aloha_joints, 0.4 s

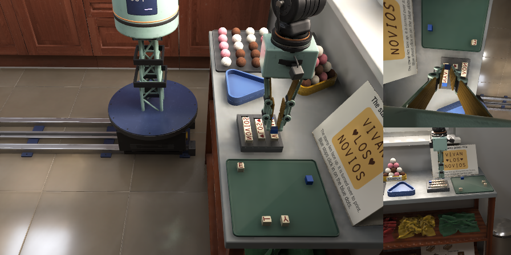R joints -28 58 84 0 36 32, 834 427 85, 3 1 -100, -7 -100 -1, 19. Torso joints 231. Base. Camera 1583 189 751, -73 1 -68, 0 100 1
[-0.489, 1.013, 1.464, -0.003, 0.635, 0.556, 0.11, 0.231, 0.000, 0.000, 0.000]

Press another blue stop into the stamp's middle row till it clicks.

[-0.501, 0.954, 1.662, -0.001, 0.529, 0.503, 0.06, 0.231, 0.000, 0.000, 0.000]
